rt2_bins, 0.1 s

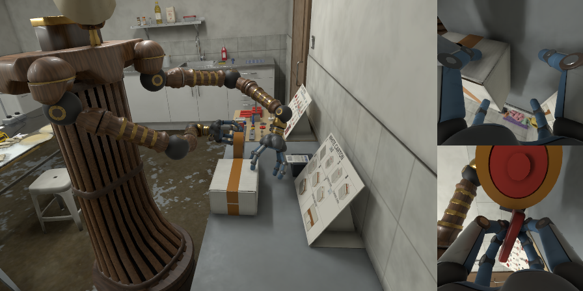R 438 483 937, 95 30 -3, -23 66 -71, 15, tips 0 -14 176, 22 13 175, 10 20 173, -12 -8 174. L 649 295 848, -13 -53 -84, 30 79 -54, 160, tips 0 90 179, 90 0 178, 0 -90 179, -90 1 179. Base. Camera 1067 -781 1544, -47 77 -43, 87 49 -7

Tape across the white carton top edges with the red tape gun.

0 130 122 139 152 137 128 255 128 128 128 128 128 127 128 128 128 128 128 128 128 128 128 128 128 128 65 128 128 128 128 128 128 128 128 128 128 128 128 128 128 128
